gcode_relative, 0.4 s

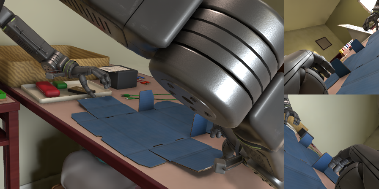R 531 -248 847, 33 58 -74, 37 65 67, 49, tips 11 7 104, 18 69 106, 3 69 105, -10 69 102, -23 71 92. L 513 244 847, 37 -55 -74, -41 62 -67, 49, tips 11 -7 104, 18 -69 105, 3 -69 105, -10 -69 102, -23 -71 92. Base. Camera -1 -614 1124, 61 74 -27, 79 -61 10

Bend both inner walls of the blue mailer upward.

T1 G91 G1 X-1.3 Y9.5 Z16.2 A0.0 B0.0 C0.0 S35.5
T1 M100 (thumb) 1.4 2.8 -0.2
T2 G91 G1 X0.2 Y-8.3 Z16.0 A0.0 B0.0 C0.0 S36.8
T2 M100 (thumb) 1.3 -3.4 0.4
